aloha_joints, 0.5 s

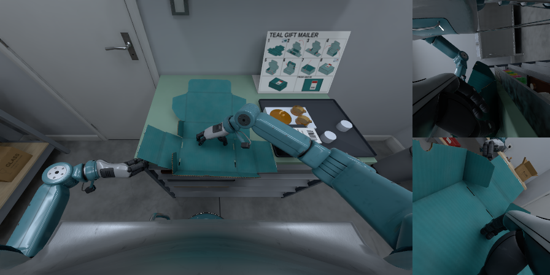R joints 48 25 -59 94 65 -61 -39, 450 -26 15, 13 1 -99, 5 100 2, 96, tips 16 -10 122, 21 102 125, 4 103 125. L joints -16 30 15 109 107 -73 -138, 351 249 43, 70 -46 -55, 35 89 -29, 15, tips 15 -32 125, 21 -62 125, 4 -61 125. Torso joints 337. Base. Head 0 56. Camera 126 0 541, 56 0 -83, 0 -100 0
[-0.287, 0.528, 0.269, 1.895, 1.866, -1.281, -2.408, 0.15, 0.015, -0.032, 0.125, 0.021, -0.062, 0.125, 0.004, -0.061, 0.125, 0.835, 0.445, -1.037, 1.644, 1.131, -1.072, -0.678, 1.00, 0.016, -0.010, 0.122, 0.021, 0.102, 0.125, 0.004, 0.103, 0.125, 0.337, 0.000, 0.000, 0.000, 0.001, 0.980]

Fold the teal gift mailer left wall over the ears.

[-0.112, 0.517, 0.054, 1.941, 1.818, -1.257, -2.125, 0.16, 0.015, -0.032, 0.125, 0.021, -0.061, 0.126, 0.004, -0.062, 0.125, 0.822, 0.437, -1.051, 1.605, 1.139, -1.066, -0.711, 0.85, 0.016, -0.004, 0.123, 0.021, 0.102, 0.126, 0.007, 0.098, 0.127, 0.336, 0.000, 0.000, 0.000, 0.004, 0.978]
